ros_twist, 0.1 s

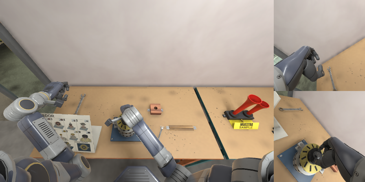R 417 69 185, -1 -1 -100, 95 32 -1, 16, tips 14 25 124, 15 69 126, 6 43 71, -10 39 62, -21 39 58. L 493 390 332, 41 0 -91, -91 0 -41, 9, tips 17 -30 106, 18 -64 108, 7 -44 74, -10 -40 66, -21 -39 60. Base. Head 0 50. Camera 110 1 810, 64 0 -77, 0 -100 0

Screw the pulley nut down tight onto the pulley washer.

right_twist: {linear: {x: 0.005, y: 0.005, z: 0.004}, angular: {x: 0.02, y: 0.03, z: 1.92}}
right_gripper: {position: 0.016}
right_thumb: {thumb_x: 0.000, thumb_y: 0.000, thumb_z: 0.000}
right_index: {index_x: 0.000, index_y: 0.000, index_z: 0.000}
right_middle: {middle_x: 0.000, middle_y: 0.000, middle_z: 0.000}
right_ring: {ring_x: 0.000, ring_y: 0.000, ring_z: 0.000}
right_little: {little_x: 0.000, little_y: 0.000, little_z: 0.000}
left_twist: {linear: {x: 0.000, y: 0.000, z: 0.000}, angular: {x: 0.00, y: 0.00, z: 0.00}}
left_gripper: {position: 0.009}
left_thumb: {thumb_x: 0.000, thumb_y: 0.000, thumb_z: 0.000}
left_index: {index_x: 0.000, index_y: 0.000, index_z: 0.000}
left_middle: {middle_x: 0.000, middle_y: 0.000, middle_z: 0.000}
left_ring: {ring_x: 0.000, ring_y: 0.000, ring_z: 0.000}
left_little: {little_x: 0.000, little_y: 0.000, little_z: 0.000}
cmd_vel: {linear: {x: 0.000, y: 0.000}, angular: {z: 0.00}}
head: {pan: 0.00, tilt: 0.00}
